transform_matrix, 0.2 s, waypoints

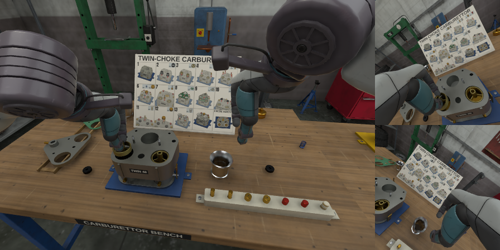R 717 -210 1045, 0 0 -100, 99 14 0, 23, tips 21 28 153, 22 88 154, 9 55 92. L 688 83 991, 6 2 -100, -96 -26 -6, 0, tips 21 -45 153, 24 -74 155, 9 -56 79. Camera 385 -147 1284, 80 14 -59, 16 -99 -1
right matrix: -0.137 0.991 0.003 0.717 0.991 0.137 0.000 -0.210 -0.001 0.003 -1.000 1.045; gripper: 0.023; thumb: 0.021 0.028 0.153; index: 0.022 0.088 0.154; middle: 0.009 0.055 0.092
left matrix: 0.260 -0.964 0.060 0.688 -0.966 -0.260 0.016 0.083 0.000 -0.062 -0.998 0.991; gripper: 0.000; thumb: 0.021 -0.045 0.153; index: 0.024 -0.074 0.155; middle: 0.009 -0.056 0.079

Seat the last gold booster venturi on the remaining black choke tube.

right matrix: -0.133 0.991 0.000 0.717 0.991 0.133 -0.001 -0.209 -0.001 0.000 -1.000 1.044; thumb: 0.022 0.028 0.153
left matrix: 0.259 -0.963 0.072 0.688 -0.966 -0.260 -0.004 0.083 0.023 -0.068 -0.997 0.987; thumb: 0.022 -0.056 0.150; index: 0.026 -0.064 0.151; middle: 0.009 -0.055 0.079
